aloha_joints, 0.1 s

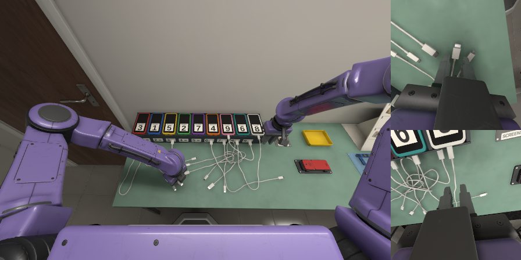R joints 137 14 -6 107 -4 -34 7, 472 -335 952, 0 0 -100, -2 -100 0, 18. L joints 93 26 50 120 -91 -65 -13, 327 84 840, -1 0 -100, -78 63 1, 24. Torso joints 836. Base. Head 0 55. Camera 122 0 1542, 57 0 -82, 0 -100 0
[1.625, 0.457, 0.866, 2.089, -1.587, -1.129, -0.232, 0.26, 2.393, 0.247, -0.100, 1.860, -0.067, -0.602, 0.122, 0.19, 0.836, 0.000, 0.000, 0.000, 0.000, 0.961]

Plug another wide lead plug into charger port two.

[1.569, 0.435, 0.842, 2.032, -1.649, -1.089, -0.236, 0.26, 2.394, 0.246, -0.101, 1.861, -0.067, -0.603, 0.122, 0.19, 0.836, 0.000, 0.000, 0.000, 0.000, 0.961]
